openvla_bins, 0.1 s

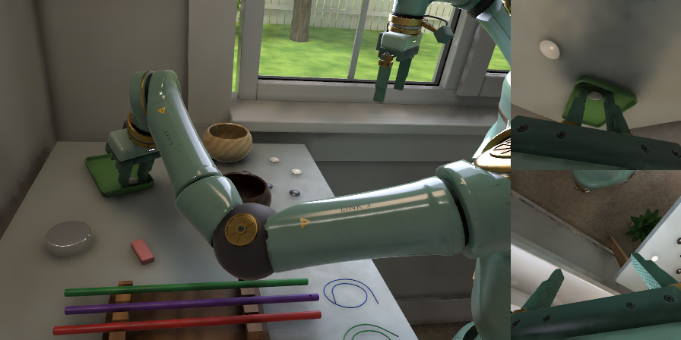R 289 -173 918, -8 88 48, -59 34 -73, 110. L -231 13 809, -38 61 69, -72 27 -63, 29. Camera 437, 8 -88 -48

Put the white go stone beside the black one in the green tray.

128 128 128 128 128 128 255 129 122 125 127 128 126 83
